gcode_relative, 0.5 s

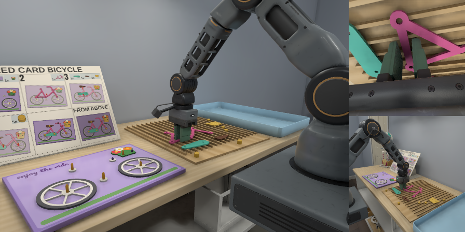R 506 26 29, 0 0 -100, 100 -5 0, 19. Base. Camera -81 584 291, 73 -65 -23, -66 -75 2

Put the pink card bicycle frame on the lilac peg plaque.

G91 G1 X0.1 Y0.1 Z-2.1 A0.0 B0.0 C0.0 S0.0
